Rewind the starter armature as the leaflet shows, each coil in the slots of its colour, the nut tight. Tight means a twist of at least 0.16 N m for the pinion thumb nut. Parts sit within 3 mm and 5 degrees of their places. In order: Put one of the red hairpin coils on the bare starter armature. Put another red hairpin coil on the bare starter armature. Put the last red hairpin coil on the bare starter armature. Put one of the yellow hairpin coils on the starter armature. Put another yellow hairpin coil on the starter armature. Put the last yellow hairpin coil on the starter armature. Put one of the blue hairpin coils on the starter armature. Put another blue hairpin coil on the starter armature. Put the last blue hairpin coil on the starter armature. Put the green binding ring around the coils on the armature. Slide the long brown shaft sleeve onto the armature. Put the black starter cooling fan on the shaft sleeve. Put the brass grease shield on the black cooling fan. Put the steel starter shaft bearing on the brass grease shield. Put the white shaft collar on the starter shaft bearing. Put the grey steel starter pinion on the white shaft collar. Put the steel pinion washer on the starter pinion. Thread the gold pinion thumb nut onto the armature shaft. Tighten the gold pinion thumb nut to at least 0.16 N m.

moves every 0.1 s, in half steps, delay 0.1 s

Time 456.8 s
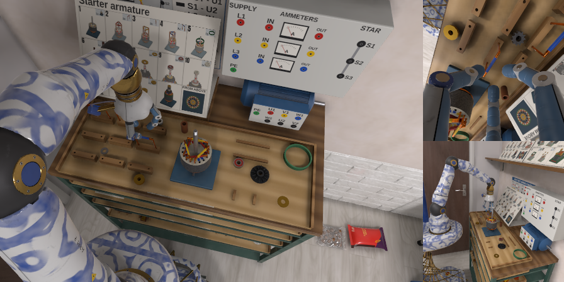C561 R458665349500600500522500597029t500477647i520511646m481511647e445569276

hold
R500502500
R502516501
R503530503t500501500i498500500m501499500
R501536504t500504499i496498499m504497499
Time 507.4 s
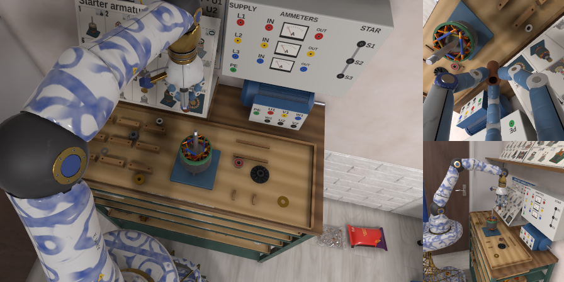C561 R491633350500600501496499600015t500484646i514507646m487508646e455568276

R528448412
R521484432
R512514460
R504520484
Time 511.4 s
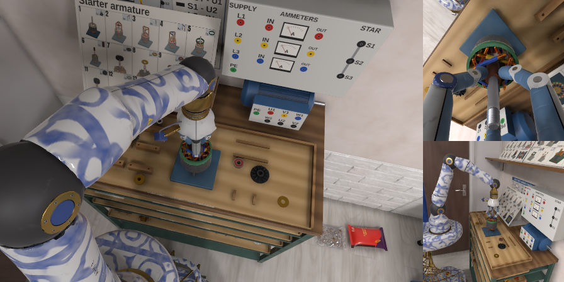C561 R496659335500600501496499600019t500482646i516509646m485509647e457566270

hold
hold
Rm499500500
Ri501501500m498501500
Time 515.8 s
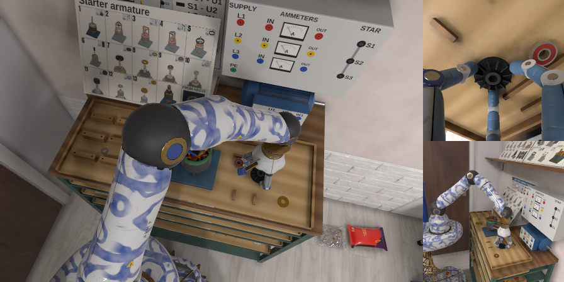C561 R544693328500600500497500600049t500468646i529516646m473516647e482587298

Rt500504500i496498500m504497500
Rt500499500i496498500m500499500
Rt500503499i496498499m504497498
Rt500507498i491495497m510494496
Rt500512496i487492494m515492494
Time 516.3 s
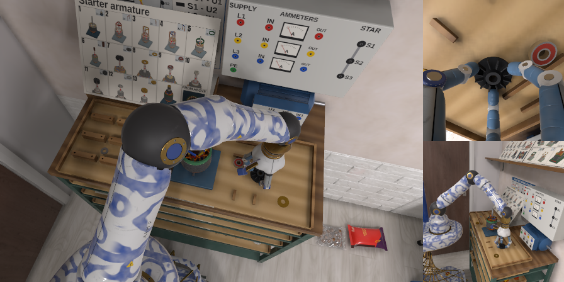C561 R544693328500600500497500600045t500469646i526515647m474515647e482587298

Rt500511496i486492494m515492494
Ri487493495
hold
hold
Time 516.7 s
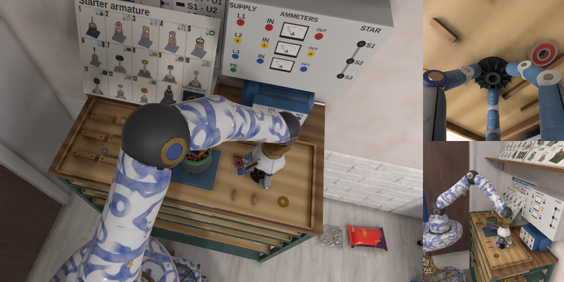C561 R544693328500600500497500600041t500473645i525514646m475514646e482587298

R500480500
R498454501
R490424501
R480404503
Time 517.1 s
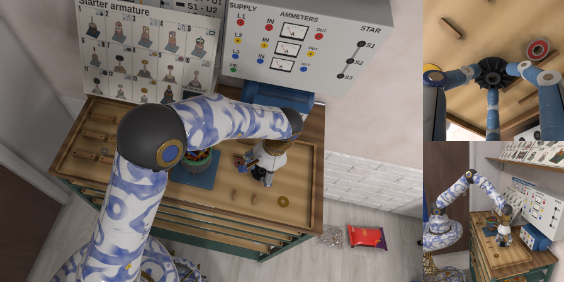C561 R543681329500600500497500600040t500473645i525514646m475514646e480583295

R466392505
R452390507
R436394507
R425400508e447462450
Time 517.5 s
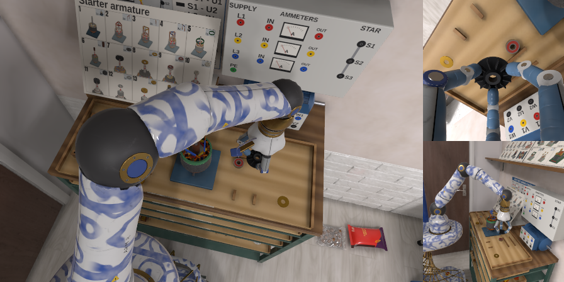C561 R534662330500600500497500600040t500473645i525514646m475514646e471574284

R416408510
R410414514498498501500
R404422513
R400430512
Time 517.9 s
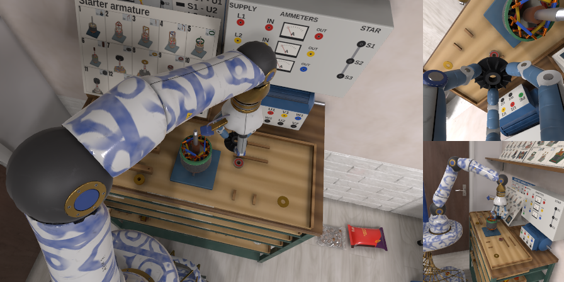C561 R516644332501600500496500600040t500473645i525514646m475514646e462567273

R402444512
R410460512
R434486509
R460510505
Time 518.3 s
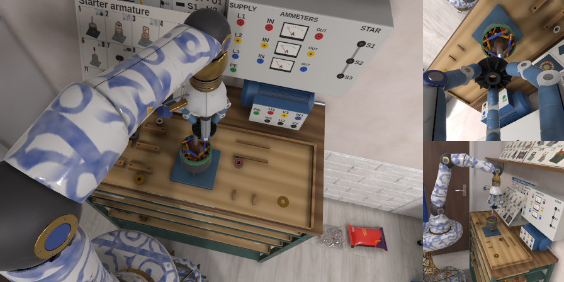C561 R497636335501600500496500600040t500473645i525514646m475514646e458564264

R482514503
hold
hold
hold
R502502499
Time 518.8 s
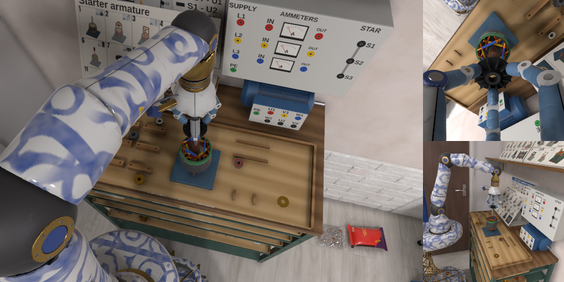C561 R495637335500600500496500600040t500473645i525514646m475514646e458564264

R502506499502500501500
R504510499505500503500
R502512499
R500510500
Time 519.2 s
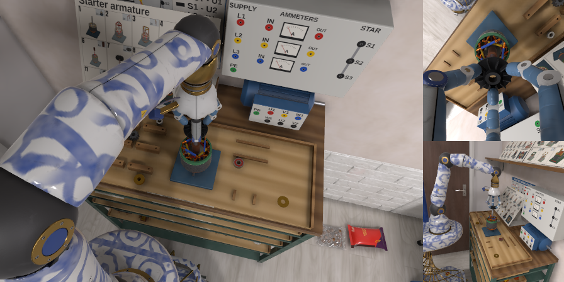C561 R496639335499600502496498600040t500473645i525514646m475514646e458564263

R500510500
R499508498
R499508498
R500504500
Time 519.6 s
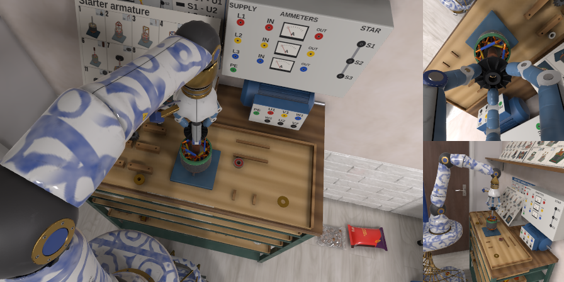C561 R496641335499600502496498600040t500473645i525514646m475514646e458564263

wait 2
R500500500
hold
R500506500
R500516500
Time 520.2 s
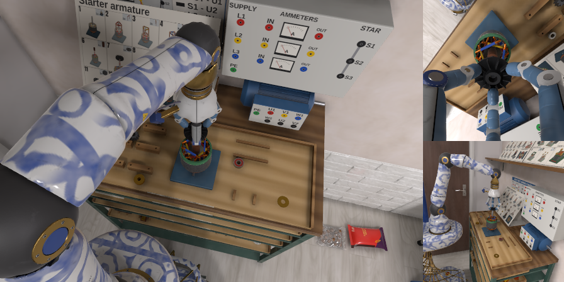C561 R496642335499600502496498600040t500473645i525514646m475514646e458564264

R502530499
R502544499
R502550499
R500546500
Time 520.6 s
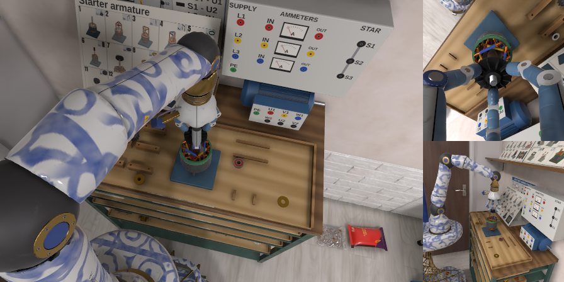C561 R496649335499600502496498600040t500473645i526513646m475514646e458565266

R500534500
R500522500
R500512500
R502506499
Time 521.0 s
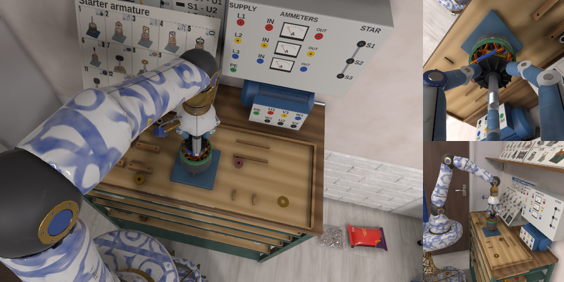C561 R496655335499600502496498600040t500473645i526513646m475514646e458565268

R502504499
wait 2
Rm514492495
Rt500501501i493497499m507496499
Rt500486505i511508505m491505504
